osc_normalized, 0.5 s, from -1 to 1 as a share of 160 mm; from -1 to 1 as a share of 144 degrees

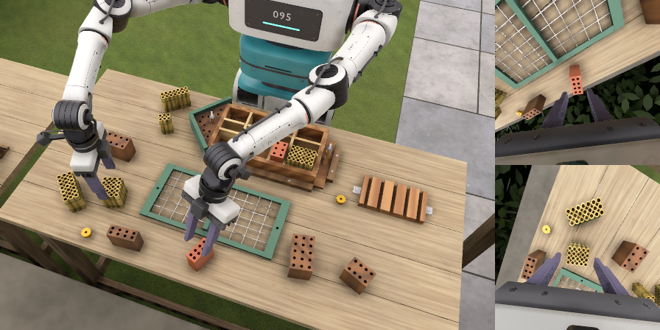R 612 -330 105, 0 0 -100, -95 -30 0, 82. L 699 -31 108, 36 -15 -92, 39 92 0, 48. Base. Camera 1034 201 1029, -53 -17 -83, -32 95 1

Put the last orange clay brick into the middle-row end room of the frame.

[0.000, 0.000, 0.000, 0.000, 0.000, 0.000, -0.29, -0.002, 0.007, -0.156, 0.000, 0.000, 0.000, 0.26, 0.000, 0.000, 0.000]
